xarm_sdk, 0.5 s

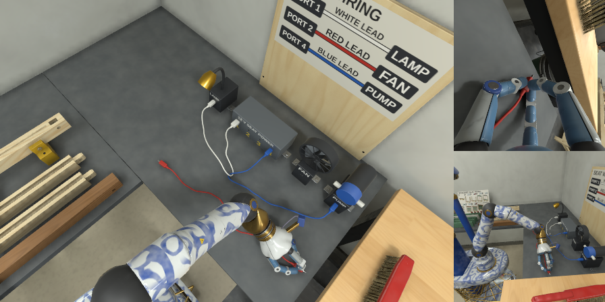R 538 -193 16, 11 -81 -58, -82 -40 40, 5, tips 0 -12 145, 5 3 141, -10 9 146. Base. Camera 340 -65 826, 34 29 -90, 71 -70 4
arm.set_servo_cartesian([538.2, -193.3, 16.3, 145.1, -45.0, -37.9])
arm.set_gripper_position(30)
arm.move_thumb(0.0, -12.5, 144.7)
arm.move_index(4.6, 2.7, 141.0)
arm.move_middle(-10.1, 9.4, 145.6)
base.move(0.0, 0.0, 0.0)

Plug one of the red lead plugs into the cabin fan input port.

arm.set_servo_cartesian([537.5, -193.5, 22.6, 145.0, -44.8, -37.8])
arm.set_gripper_position(0)
arm.move_thumb(0.0, -1.5, 138.7)
arm.move_index(-1.0, -0.2, 137.9)
arm.move_middle(5.0, -6.8, 133.5)
